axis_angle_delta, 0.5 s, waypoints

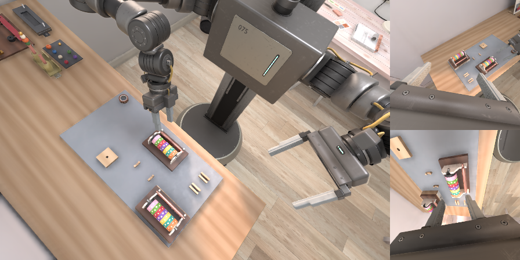R 476 -92 961, 28 41 -87, -96 7 -27, 50. L 494 244 1194, 64 -42 -64, -70 -66 -27, 110. Camera 718 86 1566, -43 -12 -89, -59 79 18

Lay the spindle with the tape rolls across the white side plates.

done
